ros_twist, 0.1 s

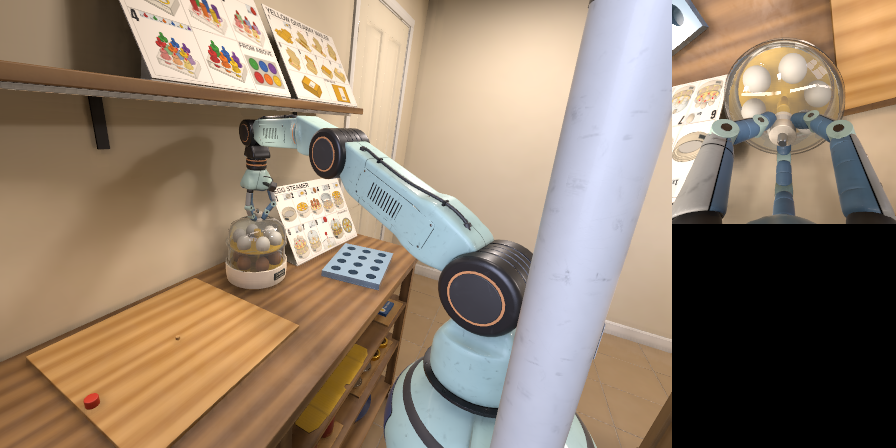R 660 -209 219, 2 -3 -100, 74 68 -1, 21, tips 0 -19 147, 15 9 146, -17 10 147. Base. Camera 11 479 540, 44 -83 -34, -87 -49 8

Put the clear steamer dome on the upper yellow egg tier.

twist: {linear: {x: 0.000, y: -0.010, z: -0.001}, angular: {x: 0.00, y: 0.00, z: 0.00}}
gripper: {position: 0.008}
thumb: {thumb_x: 0.000, thumb_y: -0.110, thumb_z: 0.040}
index: {index_x: 0.070, index_y: 0.070, index_z: 0.040}
middle: {middle_x: -0.090, middle_y: 0.080, middle_z: 0.050}
cmd_vel: {linear: {x: 0.000, y: 0.000}, angular: {z: 0.00}}
